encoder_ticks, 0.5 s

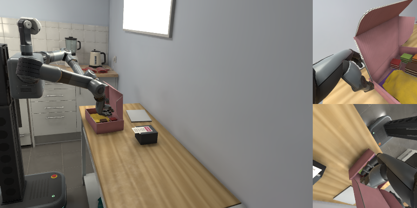R joints 65 107 -76 131 110 -41 -157, 519 -290 958, 80 38 -48, -57 22 -79, 4, tips 16 36 124, 24 57 125, 6 57 125, -13 57 121. L joints 76 73 -97 125 16 -30 104, 548 44 945, 10 -37 -92, -93 29 -22, 62, tips 17 -7 124, 27 -86 125, 6 -86 125, -16 -86 121. Torso joints 633. Base. Camera 254 -1597 1478, 38 87 -32, 92 -37 9
2785,3266,1178,3540,3296,1583,259,4,16,36,124,24,57,125,6,57,125,-13,57,121,2909,2878,939,3473,2235,1706,3226,62,17,-7,124,27,-86,125,6,-86,125,-16,-86,121,633,0,0,2048

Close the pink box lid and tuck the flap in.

2791,3274,1189,3507,3332,1540,202,4,17,37,124,24,57,124,6,57,125,-14,57,121,2849,2966,989,3475,2133,1837,3195,75,17,1,124,27,-94,125,6,-94,125,-16,-94,121,633,0,0,2048
